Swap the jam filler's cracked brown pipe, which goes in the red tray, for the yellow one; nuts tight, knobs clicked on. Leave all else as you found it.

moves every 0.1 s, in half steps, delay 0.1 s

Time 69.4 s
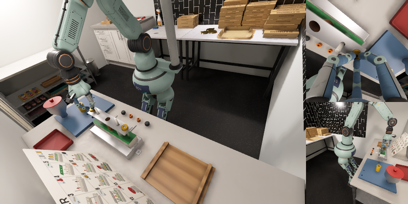C541 R401606374500600500409500541009t500487646i511507646m489506646e437492433

R502510501500378500500m500501501
R502510501503378499500t500499501
R502510501503378499500m500501501
R502510501501376498500
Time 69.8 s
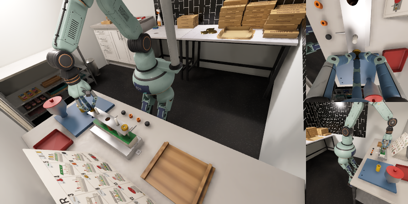C541 R401606374500600499410500455009t500488646i511507646m489506646e438492433

R502512504501378498500t500499501
R502512504502378501500i501498501
R501512503502376501500t500498501m500501501
R501512503503378499500
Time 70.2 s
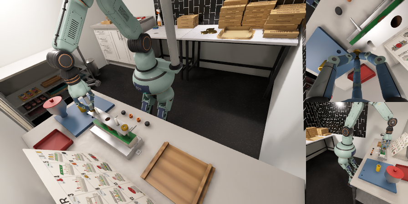C541 R401606374500600499480499402009t500488646i511508646m489506646e438492433

R501512503503376499500i501497501
R500512504503376499500
R500512504501376498500i502497501
R500512504500376500500t500498501
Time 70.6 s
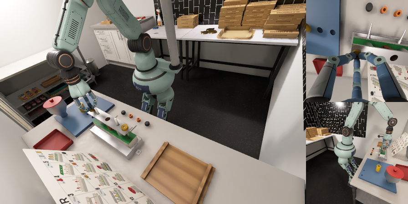C541 R401605374500600500564500423010t500488647i510508647m489506647e438492433

R500512504502380501500i502496500
R498512503502378501500m500502500
R498512503502378501500t500498501i503496500
R498512503500378500500
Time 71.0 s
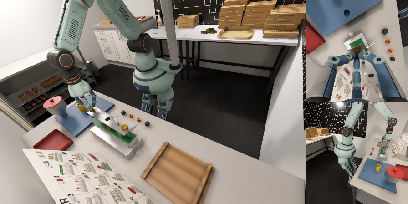C541 R401605374500600499600500503009t500488647i511506646m489506647e438492434

R499508502503386499500i503499501
R499498502503428499500t500497501m501501501
R499488502i502501501
R500486500500494500500i500502500m501500500
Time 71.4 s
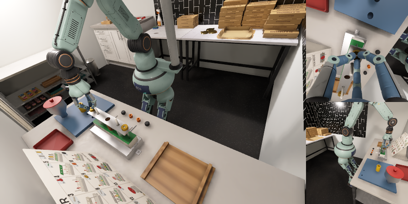C541 R401605374500600500571500570011t500487647i512504647m488507647e438492434

Rt500501500i498502500m500499500
Rt500502499m500499499
hold
R500500500500508500500
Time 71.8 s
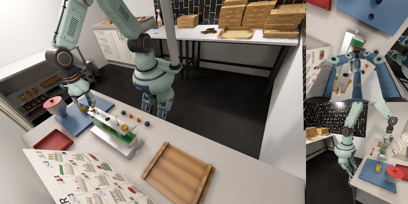C541 R401603374500600500569500572011t500486647i512506647m489507647e438492434

R499500502500550500500
R499500502500594500500
R500502500500614500500
R500502500500620500500
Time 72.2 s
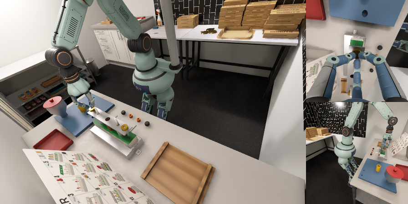C541 R401603374500600500590500543010t500487646i511506647m489507646e438492435

R500500500500620500500
R500500500502620501500
R500500500502620501500
R500500500500620500500
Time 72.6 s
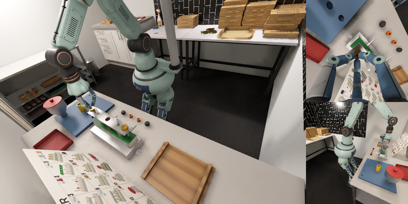C541 R401604374500600500590500456010t500487646i511506647m489507646e438492434

R500500500500620500500
R500500500500618500500
R500500500500618500500
R500500500500620500500
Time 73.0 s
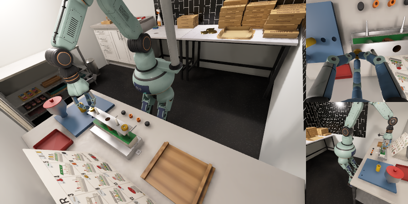C541 R401604374500600500521500402010t500487646i511506647m489507646e438492434

R500500500500622500500
R500500500500620500500
R500500500500620500500
R500502500500620500500
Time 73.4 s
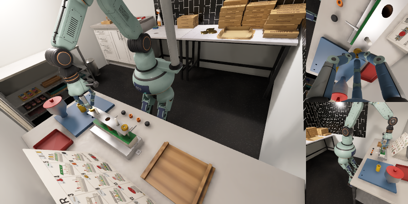C541 R401603374500600500436500423010t500487646i511506647m489507646e438492435

R500502500502618501500
R500500500502620501500
R500500500499618502500
R500500500499618502500
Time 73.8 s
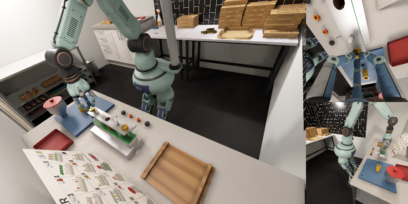C541 R401604374500600501400500502010t500487646i511506647m489507646e438492434

R500500500500618500500
R500502500500612500500
R500512500500568500500
R500522500500516500500
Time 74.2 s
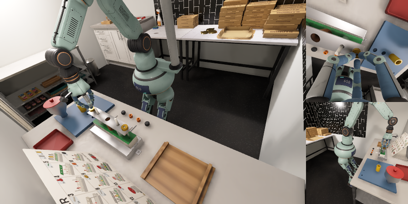C541 R401604374500600500438500578010t500487646i511506647m489507646e438492434

R500518500500454500500
R502510501500404500500
R502510501500382500500
R502510501501378498500i502501501m500500501
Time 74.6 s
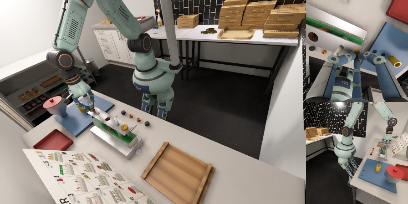C541 R401606374500600500421500561009t500488646i510506646m489506646e438492434

R502510501503378499500t500499501
R502510501503376499500
R502510501501380498500i502500501
R502510501501380498500
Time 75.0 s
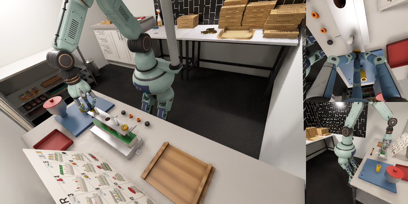C541 R401605374499600500403499475008t500488646i510507646m490506646e438492433

R502510501501378498500
R502510501501376498500m499501501
R502510504500378500500t500497501
R502510504502376501500i503499501m498501501
